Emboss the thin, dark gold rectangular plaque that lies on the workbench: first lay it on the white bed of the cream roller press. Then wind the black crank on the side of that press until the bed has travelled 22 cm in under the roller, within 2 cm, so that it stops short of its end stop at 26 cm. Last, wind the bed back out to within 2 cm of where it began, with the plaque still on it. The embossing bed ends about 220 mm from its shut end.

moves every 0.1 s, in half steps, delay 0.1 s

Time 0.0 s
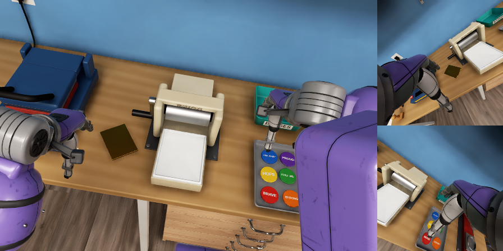C553 R559631357500600500513500599096t515488623i521606624m504606625r487607622e628596315 L454639340500600500487500401096t515512623i521394624m504394625r487393622e436641264

hold
Lm500502500
Li498500500m500519499r500511501
Li496500500m500544485r500542494
Li495500500m502556462r502564467
Lm502542456r503552448
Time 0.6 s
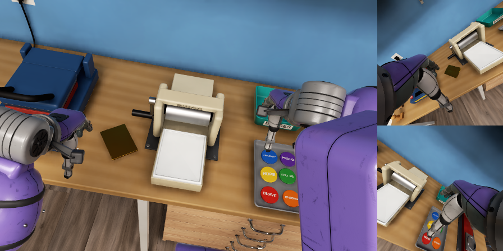C553 R559631357500600500513500599096t515488623i521606624m504606625r487607622e628596315 L454639340500600500487500401086t515512623i518395624m504426618r487421621e436641264

Li498500500m502519468r503525455
Lr501503475
Lm500502493r500500492
Lm500500495r500500496
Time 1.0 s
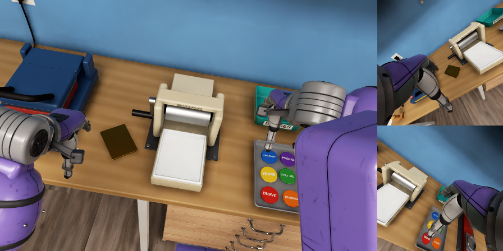C553 R559631357500600500513500599096t515488623i521606624m504606625r487607622e628596315 L454639340500600500487500401071t515512623i516395624m506456579r490460569e436641264

L501508508500504500500
L504520518500512500500
L507534533500520500500
L510542543500526500500
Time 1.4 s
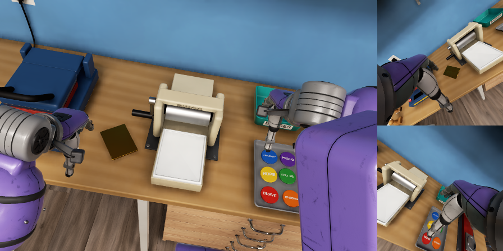C553 R559631357500600500513500599096t515488623i521606624m504606625r487607622e628596315 L454641342500600500481500402072t515512623i516395624m506456574r490460566e436641264

L513552553500534500500
L512558559502538500500
L514562562502538498500
L514562564502538498500
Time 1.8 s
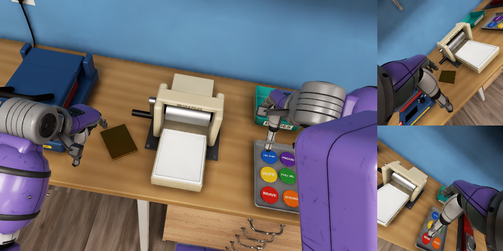C553 R559631357500600500513500599096t515488623i521606624m504606625r487607622e628596315 L456652353500600500458500409072t515512623i516395624m506456574r490460566e436638267

L514562566500540500500
L514562566502540500500
L514562562502538498500
L512562561502538498500
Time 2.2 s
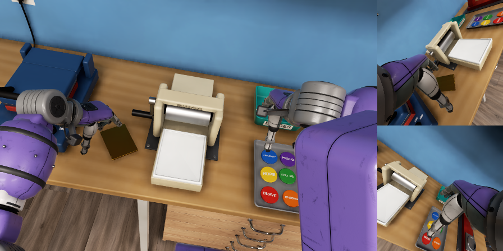C553 R559631357500600500513500599096t515488623i521606624m504606625r487607622e628596315 L459665366500600499435500424072t515512623i516394624m506456574r490460566e437627276

L512564565502540500500
L514564566502538500500
L514566560502532500500
L513574551502524500500
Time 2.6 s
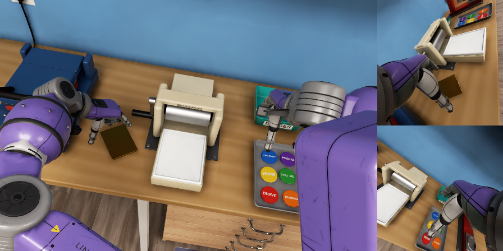C553 R559631357500600500513500599096t515488623i521606624m504606625r487607622e628596315 L462678379501600499417500445072t515512623i516394624m506456574r490460566e445616295

Re500500500 L511574537502514500500e535548558
L506570521
L501556508
L500538504
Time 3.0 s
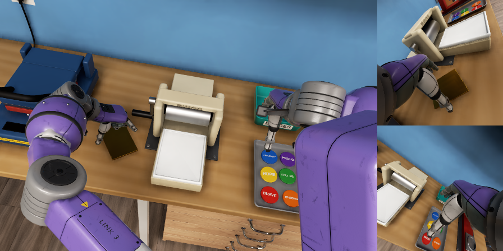C553 R559631357500600500513500599096t515488623i521606624m504606625r487607622e628596315 L463693386500600500412500452072t515512623i516394624m506456574r490460566e453623309

L500524502
hold
L500502500
hold
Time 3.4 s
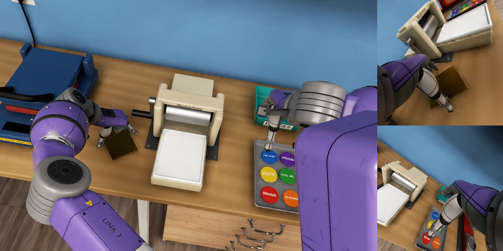C553 R559631357500600500513500599096t515488623i521606624m504606625r487607622e628596315 L463697386500600500412500452072t515512623i516394624m506456574r490460566e454626310

hold
L500502502
L502506502500502500500
L504510504500504500500
L506512505
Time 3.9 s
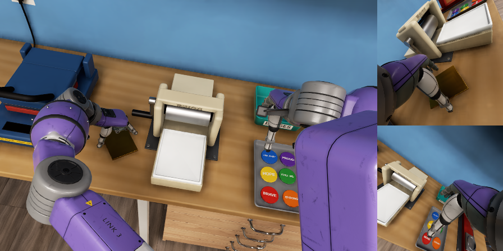C553 R559631357500600500513500599096t515488623i521606624m504606625r487607622e628596315 L464698387500600500412500453072t515512623i516394624m506456574r490460566e454626310

L506510505
L504510502
L500512500
L500512500
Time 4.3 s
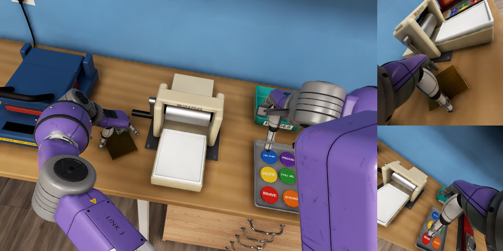C553 R559631357500600500513500599096t515488623i521606624m504606625r487607622e628596315 L464700387500600500411500454072t515512623i516394624m506456574r490460566e456628312

L500512502
L500500500
hold
hold
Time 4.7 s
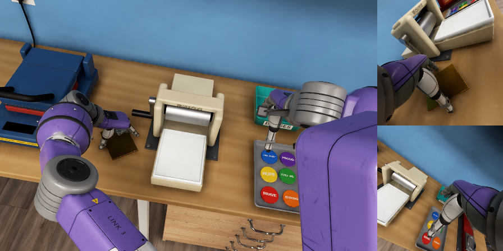C553 R559631357500600500513500599096t515488623i521606624m504606625r487607622e628596315 L465701387500600500411500454073t515513623i516395624m506456574r490460566e456629312

hold
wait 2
Lt500497501i500501501
Lt500492502i500507502
Lt500488502i500511502
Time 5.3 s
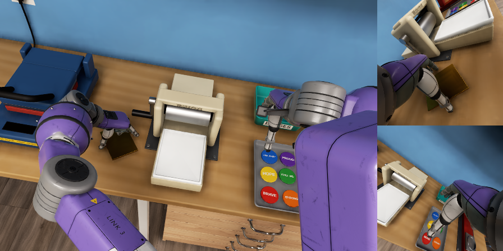C553 R559631357500600500513500599096t515488623i521606624m504606625r487607622e628596315 L464701387500600500411500454071t515512623i516395624m506456574r490460566e456628312

Lt500489501i500512501
Lt500488500i500508499
L498502500t500496500
Li500498500
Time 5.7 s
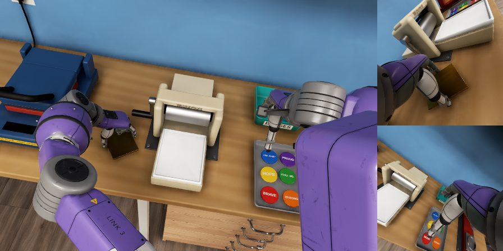C553 R559631357500600500513500599096t515488623i521606624m504606625r487607622e628596315 L465701387500600500411501454056t515502624i515405625m506456574r490460566e456628312

Lt500497501i500499502m500500498r500500498
Lt500492500i500504501m500500497r500500497
L500500500i500507500m500500497r500500497
Lm500500497r500500498
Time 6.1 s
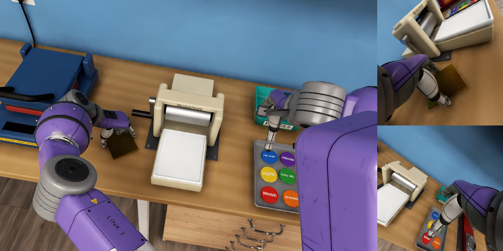C553 R559631357500600500513500599096t515488623i521606624m504606625r487607622e628596315 L464701387500600500411500454055t515501624i515404626m506456572r490460564e456628312

Lt500494501r500499498
hold
hold
hold
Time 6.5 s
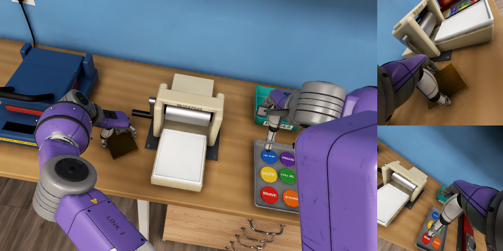C553 R559631357500600500513500599096t515488623i521606624m504606625r487607622e628596315 L464700387500600500411500454055t515500624i515404625m506456570r490459562e456628312

L500496500
L500492500
L500484500
L500474500
L502462496
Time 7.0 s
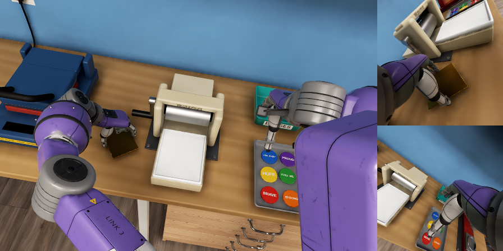C553 R559631357500600500513500599096t515488623i521606624m504606625r487607622e628596315 L464699387500600500411500454055t515500624i515404625m506456570r490459562e455627312

L507456493
L518454476
L532454459500502500500
L547456446500510498500
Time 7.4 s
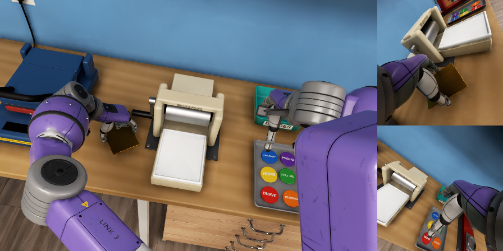C553 R559631357500600500513500599096t515488623i521606624m504606625r487607622e628596315 L466691385500600500411500454055t515500624i515404625m506456570r490459562e452622307

L558460441500520498500
L569466446498530500500
L579472455498536500500
L585482468498540500500
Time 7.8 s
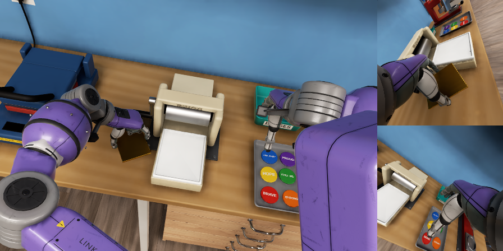C553 R559631357500600500513500599096t515488623i521606624m504606625r487607622e628596315 L478682374500600501406501465055t515500624i515404625m506456570r490459562e446618298

L590490480500540498500
L593496489498538498500
L591498495498538498500
L581500496500534498500
